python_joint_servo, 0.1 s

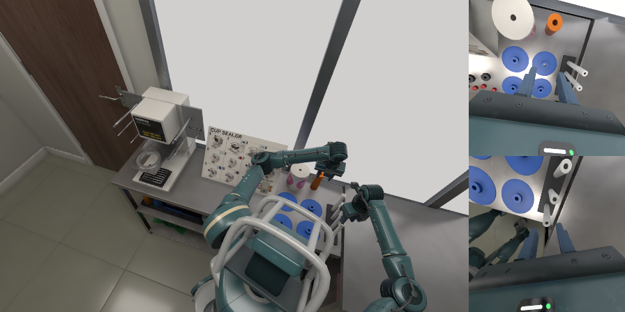R joints 96 1 -84 63 -88 98 -9, 516 35 184, 0 0 -100, 95 -32 0, 34. L joints 83 34 -57 82 69 -114 -102, 555 229 228, 16 8 -98, 61 -79 4, 39. Torso joints 341. Base. Camera -121 -74 1077, 35 54 -76, 86 -51 3
right.servo_j([1.669, 0.025, -1.466, 1.099, -1.532, 1.714, -0.164])
right.gripper.move(0.034)
left.servo_j([1.456, 0.586, -1.002, 1.439, 1.203, -1.988, -1.785])
left.gripper.move(0.039)
torso.move(0.341)
base.move(0.000, 0.000, 0.000)

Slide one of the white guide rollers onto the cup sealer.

left.servo_j([1.476, 0.582, -1.066, 1.345, 1.317, -1.966, -1.771])
